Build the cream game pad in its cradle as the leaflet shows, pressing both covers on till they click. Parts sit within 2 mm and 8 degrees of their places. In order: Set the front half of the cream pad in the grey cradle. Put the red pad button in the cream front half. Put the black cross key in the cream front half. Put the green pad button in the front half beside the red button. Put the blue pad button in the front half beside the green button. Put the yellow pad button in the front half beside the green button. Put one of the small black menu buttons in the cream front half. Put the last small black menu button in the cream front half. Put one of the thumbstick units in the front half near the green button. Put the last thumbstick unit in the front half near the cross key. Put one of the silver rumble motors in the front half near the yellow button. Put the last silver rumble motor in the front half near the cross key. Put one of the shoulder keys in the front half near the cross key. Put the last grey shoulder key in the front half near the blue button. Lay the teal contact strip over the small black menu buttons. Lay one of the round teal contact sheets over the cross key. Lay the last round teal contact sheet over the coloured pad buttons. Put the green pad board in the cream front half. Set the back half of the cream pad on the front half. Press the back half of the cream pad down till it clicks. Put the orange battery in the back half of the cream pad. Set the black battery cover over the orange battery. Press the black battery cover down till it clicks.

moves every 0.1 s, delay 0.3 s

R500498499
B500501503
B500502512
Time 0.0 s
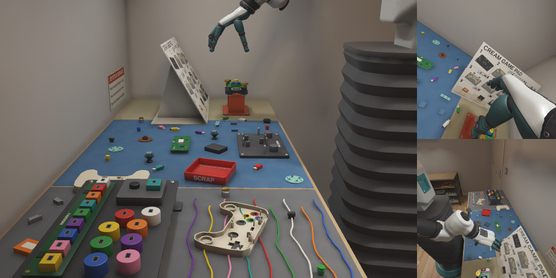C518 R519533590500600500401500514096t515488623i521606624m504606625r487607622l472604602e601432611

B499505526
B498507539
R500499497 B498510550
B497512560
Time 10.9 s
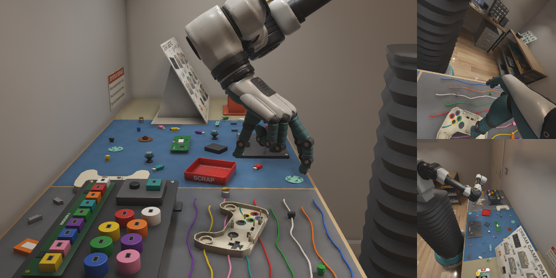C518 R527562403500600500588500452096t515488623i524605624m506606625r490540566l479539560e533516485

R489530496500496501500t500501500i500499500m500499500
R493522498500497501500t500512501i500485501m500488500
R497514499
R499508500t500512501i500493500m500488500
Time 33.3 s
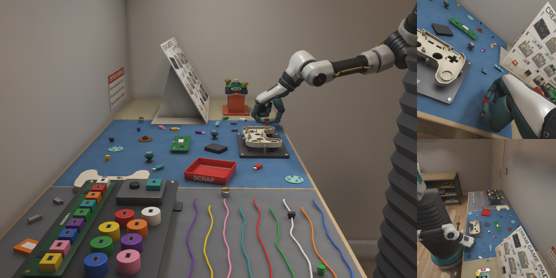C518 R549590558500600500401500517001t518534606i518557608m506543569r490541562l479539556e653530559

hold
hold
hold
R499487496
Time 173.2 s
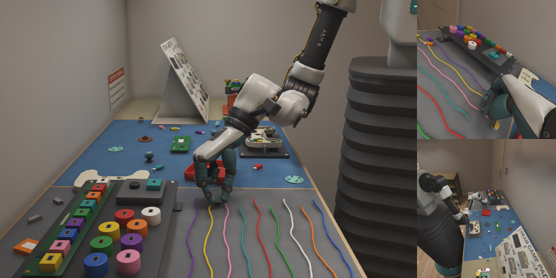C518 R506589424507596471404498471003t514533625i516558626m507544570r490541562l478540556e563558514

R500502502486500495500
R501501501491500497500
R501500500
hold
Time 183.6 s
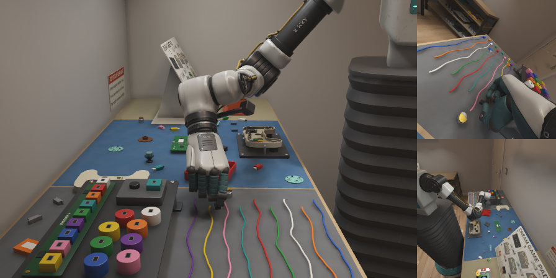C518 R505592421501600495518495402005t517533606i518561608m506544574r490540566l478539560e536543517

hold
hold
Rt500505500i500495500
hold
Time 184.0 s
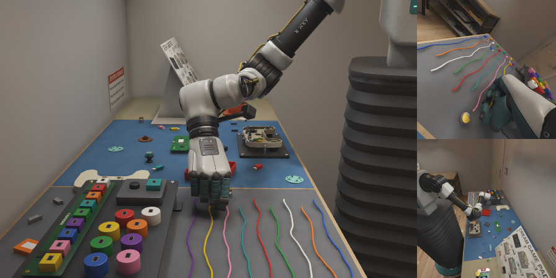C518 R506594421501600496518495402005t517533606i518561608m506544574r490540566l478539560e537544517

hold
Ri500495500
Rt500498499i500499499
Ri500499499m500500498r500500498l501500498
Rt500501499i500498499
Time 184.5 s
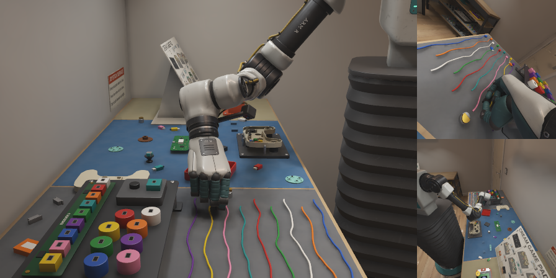C518 R506594421501600495518495402000t517537607i518557608m506544574r490540566l478539560e537544517

R501498500t500501500m500500497r500500497l500500498
Rr500501498
R501497500l500501499
R501497500
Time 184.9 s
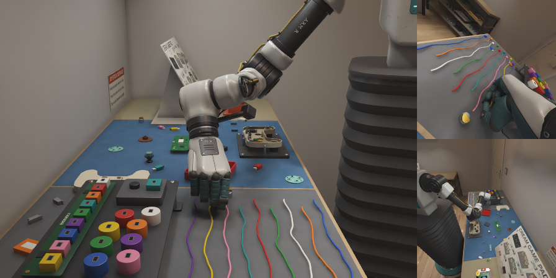C518 R506594421501600495518495402000t517535606i519556607m506544573r490540565l479539558e537544517

R501495500t500502499
R501494500
R501490500i500498499m500500499
R501486500
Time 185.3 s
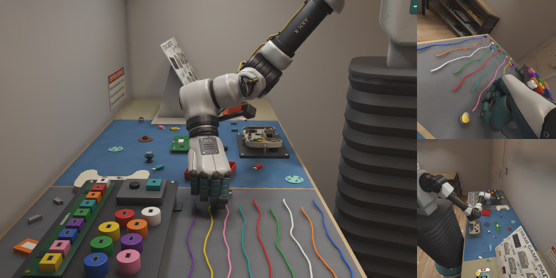C518 R506593421501600495518495402000t517535606i519555608m506544571r490541563l479540557e537544517

R501481500
R501479500
R501481500
R501486499
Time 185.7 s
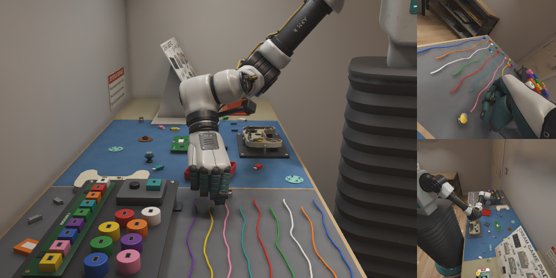C518 R506591421501600495518495402000t517536606i519555608m507544570r490541563l479540557e536543518

R501491499
R501493499
hold
hold
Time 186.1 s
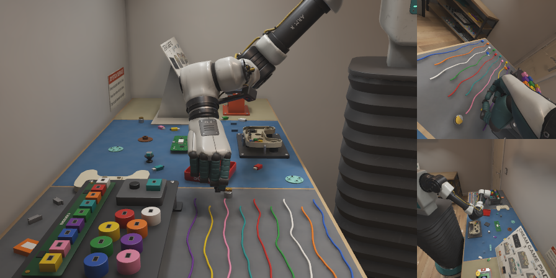C518 R506584421501600496518495402000t517536606i519555608m507544570r490541563l479540557e532540519

hold
R501498500
R501493500e500493501
R501484500e500485501
R501476500e500477500
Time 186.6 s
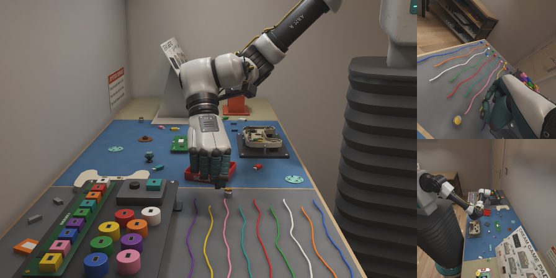C518 R506582421501600495518495402000t517536606i519555608m507544570r490541563l479540557e532539519

R501474500e501475500
R501477500e502476499
R501484500e502482499
hold
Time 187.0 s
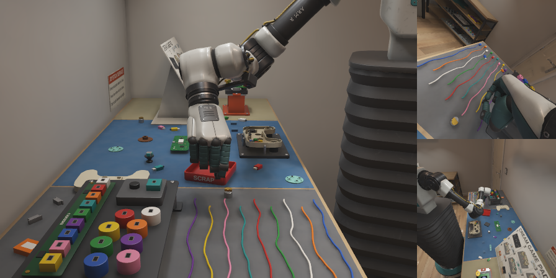C518 R506576421501600495518495402000t517536606i519555608m507544570r490541563l479540557e532534519

hold
hold
hold
hold
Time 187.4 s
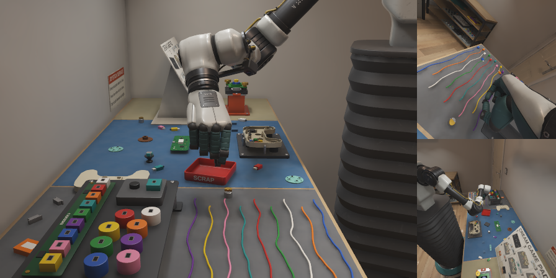C518 R506571421501600495518495402000t517536606i519555608m507544570r490541563l479540557e533528519

hold
B497499500
B489496500
B479492501
B470489501
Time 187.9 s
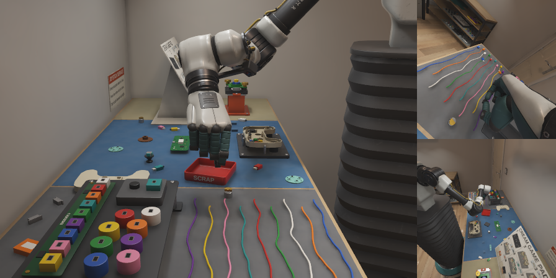C518 R506571421501600495518495402000t517536606i519555608m507544570r490541563l479540557e533528519

B463486501
B457484501
B452482501
B449481501
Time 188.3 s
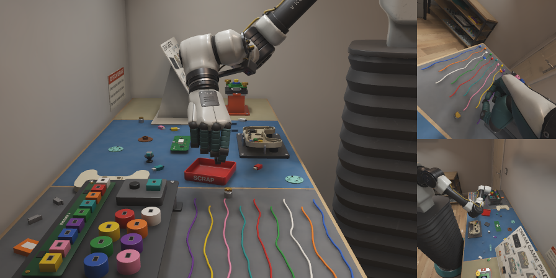C518 R506571428501600496519496402000t517536606i519555608m507544570r490541563l479540557e532527527

B448481502
B451482502
B454482501
B459484501
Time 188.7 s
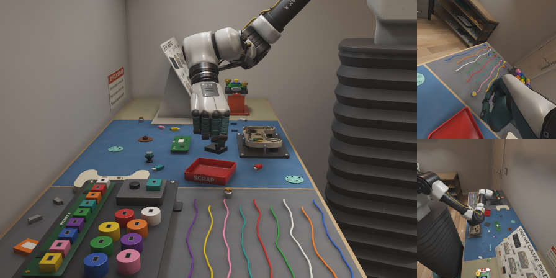C518 R507571449501600496519495402000t517536606i519555608m507544570r490541563l479540557e533528547

B464486501
B471490501
B481493500
B490497500
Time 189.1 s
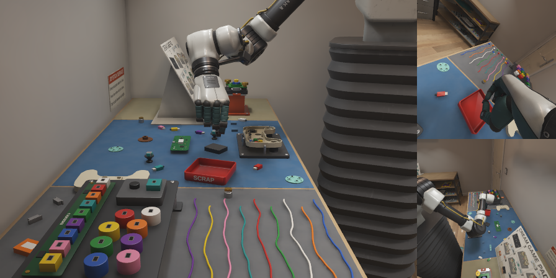C518 R507571470501600495519495402000t517536606i519555608m507544570r490541563l479540557e533528567

hold
hold
hold
hold
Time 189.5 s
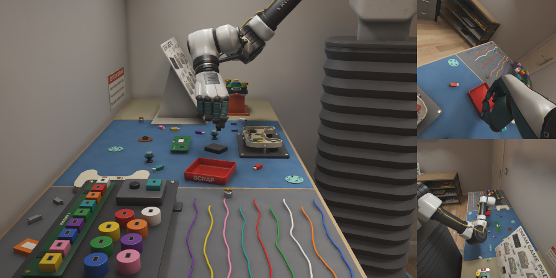C518 R508571479501600495519495402000t517536606i519555608m507544570r490541563l479540557e534528576

hold
hold
hold
hold
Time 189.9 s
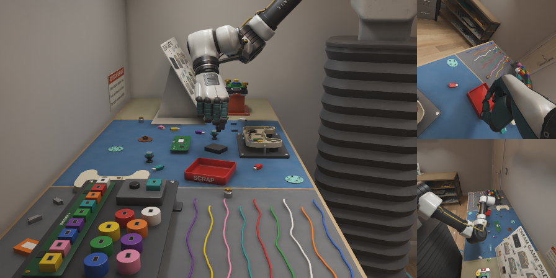C518 R508571478501600496519495402000t517536606i519555608m507544570r490541563l479540557e533528576

hold
hold
R507501508500494500500
R513503518500486501500
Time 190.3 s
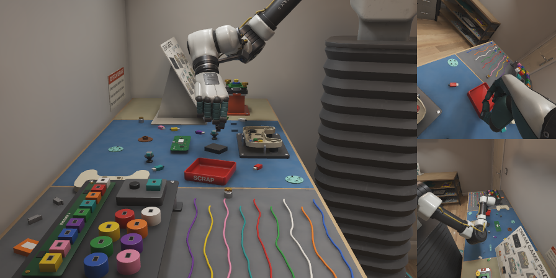C518 R508571479501600495519495402000t517536606i519555608m507544570r490541563l479540557e533528576

R518505526500478501500
R520505528500472501500
R520505527500469501500
R519505525501467501500
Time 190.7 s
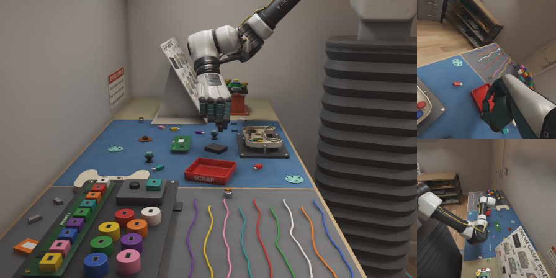C518 R510572481501600496527496404000t517536606i519555608m507544570r490541563l479540557e532526579

R517505523501468501500
R517504523501468500500
R517504523501468500500
R518504524501468501500
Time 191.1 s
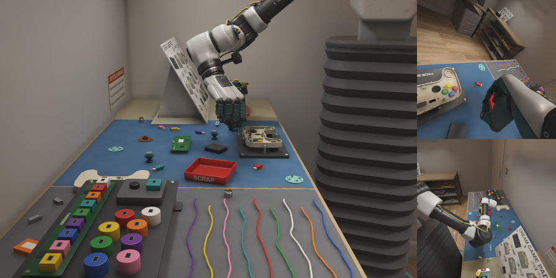C518 R517574492501600496562497421000t517536606i519555608m507544570r490541563l479540557e528520585

R519506526502467501500
R520507527502469501500
R519508525502473501500
R517509523501479501500
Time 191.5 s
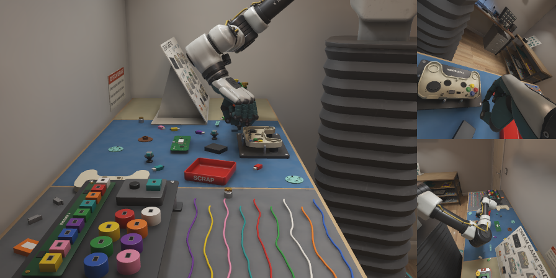C518 R522576500501600497586498449000t517536606i519555608m507544570r490541563l479540557e528521584

R512509516501487500500
R508507510501494500500
R504505504
hold
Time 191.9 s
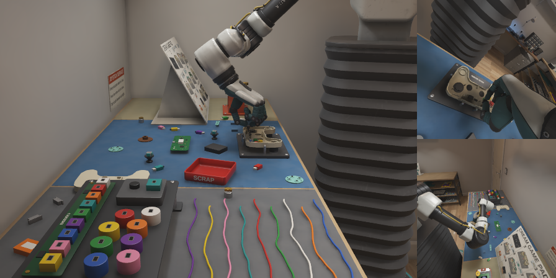C518 R530580511500600499599500490000t517536606i519555608m507544570r490541563l479540557e532525584

hold
hold
hold
R500504498
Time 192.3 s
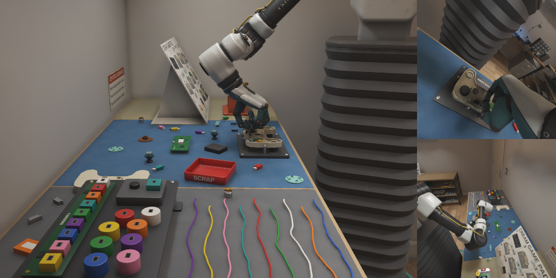C518 R532583514500600500600500495000t517536606i519555608m507544570r490541563l479540557e534526585

R499508496
R500508497
hold
R501500500
hold
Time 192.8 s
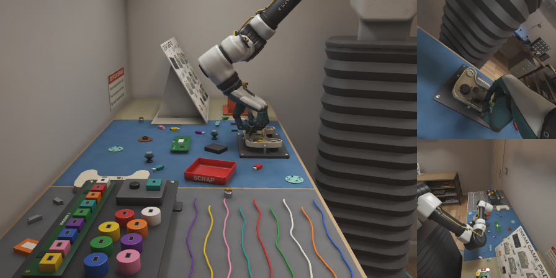C518 R532584513500600500600500495000t517536606i519555608m507544570r490541563l479540557e536528584

hold
R501500499
R501501500
R500501500
hold
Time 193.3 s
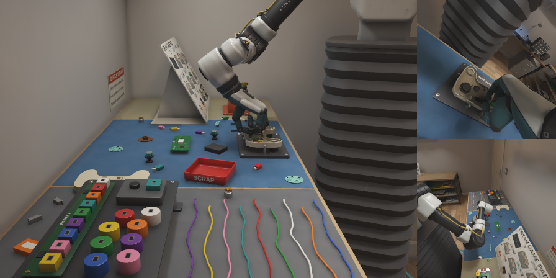C518 R532586513500600500600500495000t517536606i519555608m507544570r490541563l479540557e537529583

hold
R500499499
R501500499
R502500499
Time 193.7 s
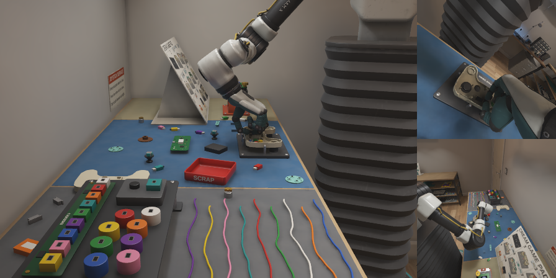C518 R532586513500600500600500495000t517536606i519555608m507544570r490541563l479540557e537529583

hold
hold
R501499500
hold
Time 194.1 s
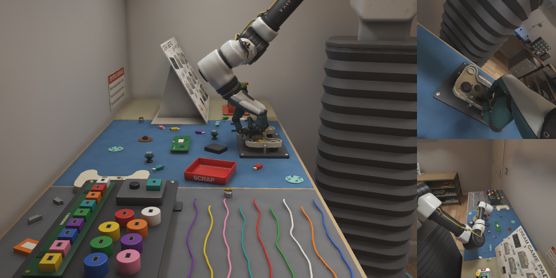C518 R532587513500600500600500495000t517536606i519555608m507544570r490541563l479540557e537530583

hold
Rt500501500i500499500
Rt501500500i500499500
Rt500498500i500502500
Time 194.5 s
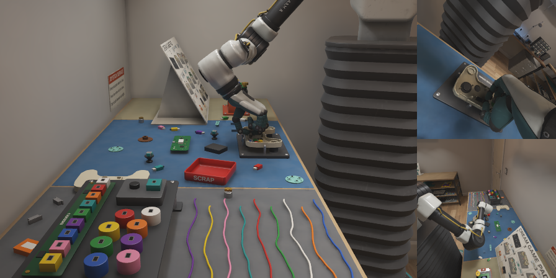C518 R532587513500600500600500495000t517536606i519555608m507544570r490541563l479540557e537530583

Rt500497500i500503500
hold
hold
hold
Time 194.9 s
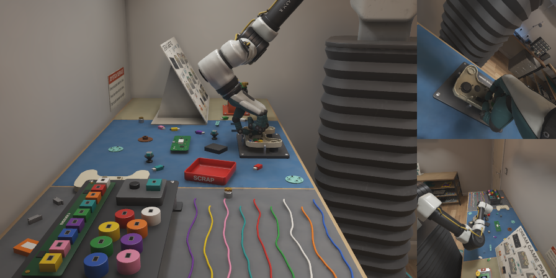C518 R532587513500600500600500495000t517535606i519555608m507544570r490541563l479540557e537530583

Rt500498501
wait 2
R497491500
R491483501
R477481504t500501500i500502500m500500501r500500501l500500501
R464485507t500502500m500500503r500500502
R456492508l500500501
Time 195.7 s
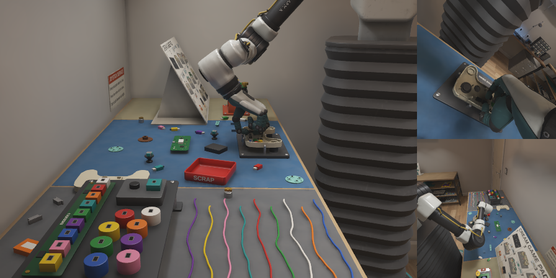C518 R532586513500600500600500495004t517532607i519558608m507544570r490541563l479540557e537529583

R457497508m500500503r500500502l500500501
R463501507
R470503506r500499501
R481505504l500499501
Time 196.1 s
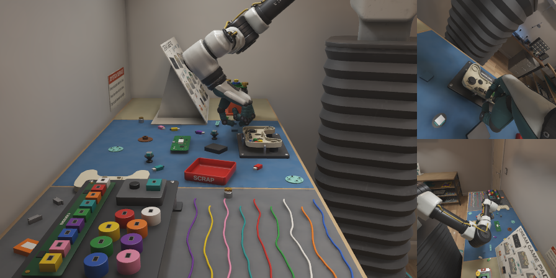C518 R519581516500600500600500495003t517533607i519560608m507544572r490541564l478540558e528520583

R490506502
R496505501
R499503500l501500500
hold
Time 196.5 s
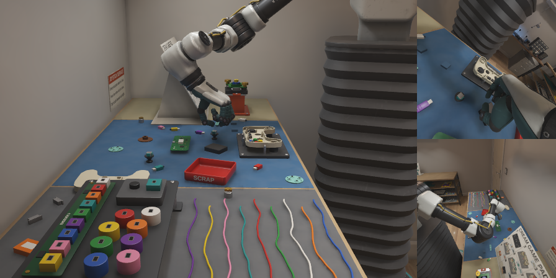C518 R507582518500600500600500495003t517534607i519560608m507544574r490540566l478540559e526519580

hold
R501499500
hold
hold
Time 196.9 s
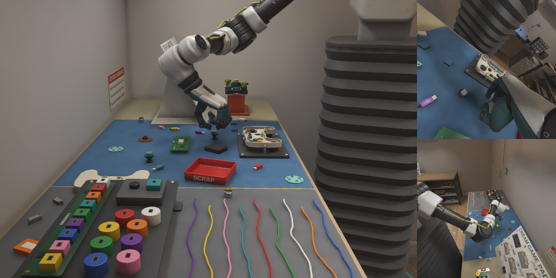C518 R505584518500600500600500495003t517534607i519560608m507544574r490540566l479539559e526520578

B497499500
B488496499
B477492498
B473490497
B477491497
B488495498
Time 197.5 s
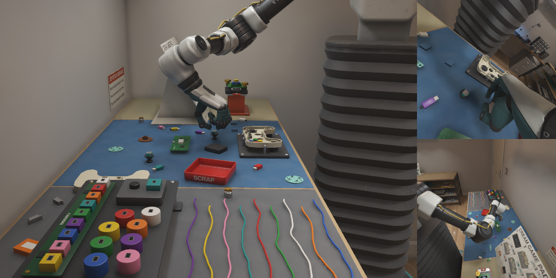C518 R505584519500600501600500495003t517534607i519560608m507544574r490540566l479539559e527520580

hold
hold
hold
hold
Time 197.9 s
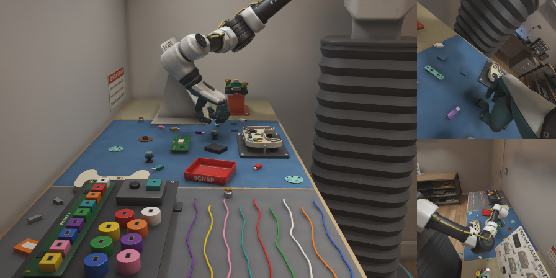C518 R505584533500600499600500494003t517534607i519560608m507544574r490540566l479539559e527520591

hold
hold
hold
hold
